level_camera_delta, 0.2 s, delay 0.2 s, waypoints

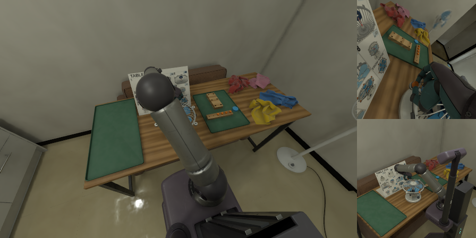R -17 544 576, 4 100 0, 100 -4 3, 3, tips 18 34 107, 18 59 109, 7 45 62, -10 43 56, -22 42 51. Base. Camera 708, 0 79 62, 100 0 0

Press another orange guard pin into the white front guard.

R500514498500500500497t503525482i506475481m500500500r500500501l500500500 B500500501
